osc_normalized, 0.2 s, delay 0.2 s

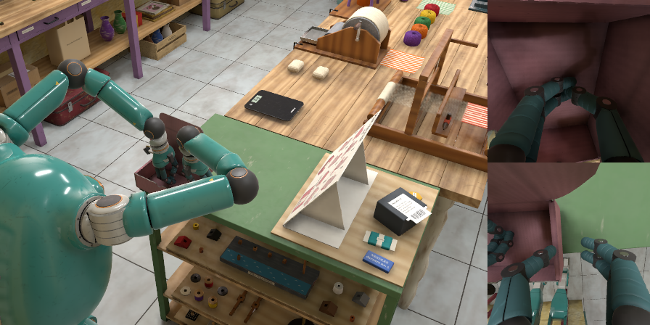R 475 -162 929, 21 2 -98, 5 -100 -1, 37, tips 0 -28 146, 12 26 147, -12 27 147. L 494 -15 866, 13 -11 -98, 99 -1 14, 0, tips 0 0 141, 12 3 143, -12 0 144. Base. Camera -493 -967 2057, 65 42 -63, 56 -83 2

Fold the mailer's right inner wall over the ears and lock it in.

[0.003, 0.002, 0.024, 0.000, 0.000, 0.000, 0.40, 0.000, 0.008, -0.005, 0.000, 0.000, 0.000, 0.000, 0.000, 0.000, 0.000, 0.000, 0.000, 0.000, 0.000, 0.000, 1.00, 0.000, 0.000, 0.000, 0.000, 0.000, 0.000, 0.000, 0.000, 0.000, 0.000, 0.000, 0.000]
